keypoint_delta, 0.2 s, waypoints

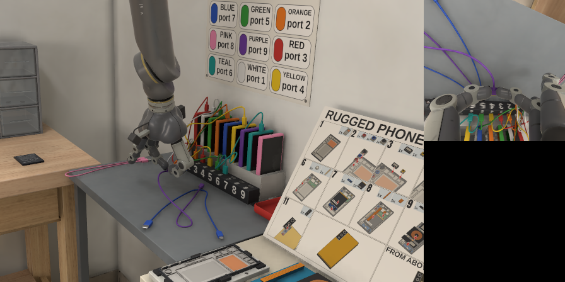R -90 408 1105, 7 95 29, -74 -14 65, 7, tips 0 -17 158, 30 106 172, 0 13 160, -30 95 176. Base. Camera 473, 1 29 96, 100 -4 0

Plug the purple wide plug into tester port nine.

R498491499492502486506505481t500512493i500502499m500483489r500500500 B500500500
